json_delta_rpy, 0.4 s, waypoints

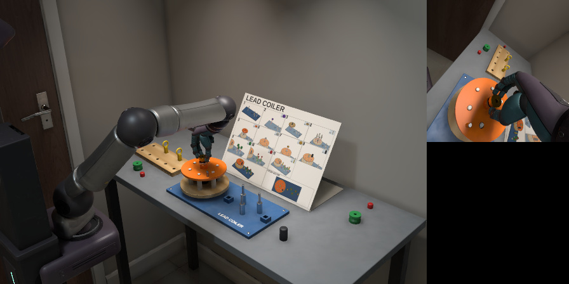R 511 -59 940, 1 0 -100, 12 99 0, 28, tips 15 25 124, 24 68 125, 6 69 125, -10 40 66, -22 39 60. Base. Camera -463 -1225 1733, 59 68 -44, 74 -68 -5

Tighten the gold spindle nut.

{"arm": {"position": {"x": 0.2, "y": 0.5, "z": -1.8}, "rotation": {"roll": -0.1, "pitch": 0.5, "yaw": 17.9}, "grip": 0.23, "thumb": {"thumb_x": 0.1, "thumb_y": 6.0, "thumb_z": -0.9}, "index": {"index_x": -0.8, "index_y": -4.5, "index_z": -0.2}, "middle": {"middle_x": 0.0, "middle_y": -3.9, "middle_z": 0.0}, "ring": {"ring_x": 0.0, "ring_y": 0.5, "ring_z": -1.0}, "little": {"little_x": 0.2, "little_y": -0.3, "little_z": -0.2}}}
